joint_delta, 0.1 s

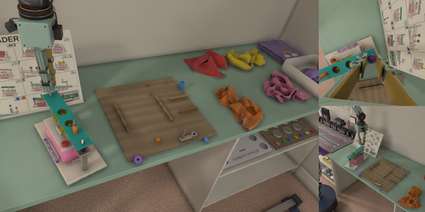R joints -22 32 121 -1 27 -97, 618 237 203, 0 -1 -100, 86 51 0, 28. Torso joints 166. Base. Camera 78 -310 780, 72 20 -66, 39 -91 14

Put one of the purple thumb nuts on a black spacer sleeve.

R503502501514496485473 B500500500
